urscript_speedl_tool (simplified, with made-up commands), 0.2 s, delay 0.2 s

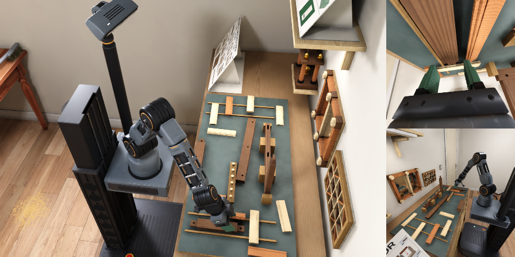R 103 1249 702, 50 87 -7, 14 0 99, 53. Base. Camera 1322, -2 72 70, 100 3 0

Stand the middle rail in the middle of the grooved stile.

speedl(in_tool([0.024, 0.000, 0.035, 0.00, 0.00, 0.00]), a=5)
rq_move(112)
set_base([0.000, 0.000, 0.00])
